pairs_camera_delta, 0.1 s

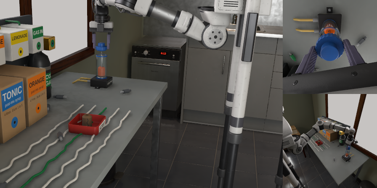R -198 -237 1860, -3 96 29, 100 4 -1, 57. Base. Camera 547, 4 -95 -30

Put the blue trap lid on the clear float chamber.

position x=+0 y=-1 z=+4 rotation rx=+0.6 ry=-1.4 rz=-0.4 grip=-12 | base forward=+0 left=+0 turn_left=+0.0
